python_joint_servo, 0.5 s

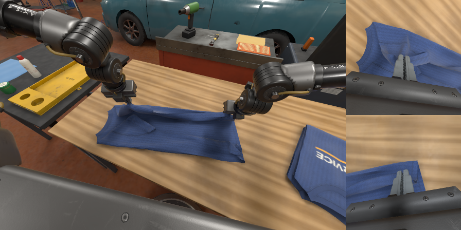R joints 105 25 -117 117 -63 -28 -5, 566 -170 87, 52 4 -86, 8 -100 0, 3. L joints 123 38 -121 132 -71 -7 13, 479 287 157, 33 8 -94, 24 -97 0, 3. Torso joints 671. Base. Head 12 52. Camera 124 15 560, 61 13 -78, 20 -98 0
right.servo_j([1.839, 0.432, -2.042, 2.043, -1.097, -0.482, -0.091])
right.gripper.move(0.003)
left.servo_j([2.146, 0.671, -2.114, 2.312, -1.238, -0.122, 0.230])
left.gripper.move(0.003)
torso.move(0.671)
base.move(0.000, 0.000, 0.000)
head.move(0.202, 0.899)

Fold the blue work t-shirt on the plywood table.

right.servo_j([1.801, 0.419, -2.078, 2.146, -1.124, -0.627, 0.021])
left.servo_j([2.079, 0.614, -2.160, 2.464, -1.250, -0.237, 0.523])
left.gripper.move(0.000)
head.move(0.201, 0.899)
